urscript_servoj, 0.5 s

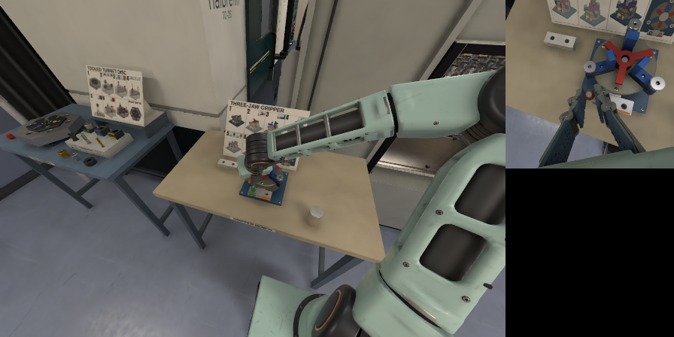R joints 27 39 85 131 96 -46 81, 405 299 162, 44 24 -87, 50 -87 1, 17. Torso joints 373. Base. Head 17 47. Camera -4 159 660, 66 20 -73, 30 -95 0
servoj([0.4765, 0.6755, 1.4886, 2.2796, 1.6723, -0.8092, 1.4161])
rq_move(223)
set_torso([0.373])
set_base([0.000, 0.000, 0.0000])
set_head([0.3020, 0.8143])

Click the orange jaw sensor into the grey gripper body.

servoj([0.7268, 0.6942, 1.5126, 2.4357, 1.5511, -0.7127, 1.3990])
rq_move(255)
set_base([0.000, 0.000, 0.0001])
